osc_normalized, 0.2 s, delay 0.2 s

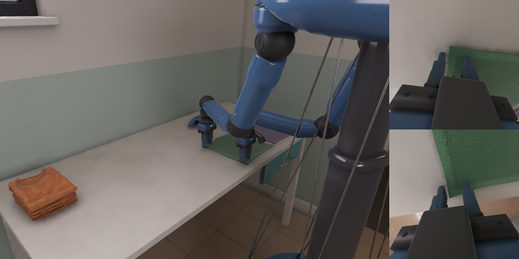R 356 88 828, 3 -5 -100, 44 -90 6, 31. L 559 191 829, 3 -5 -100, 48 -87 6, 33. Base. Camera -636 770 1484, 84 -36 -40, -38 -92 2

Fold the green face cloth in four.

[0.002, -0.001, -0.005, 0.000, 0.000, 0.000, 0.33, 0.000, 0.000, 0.000, 0.000, 0.000, 0.000, 0.30, 0.000, 0.000, 0.000]
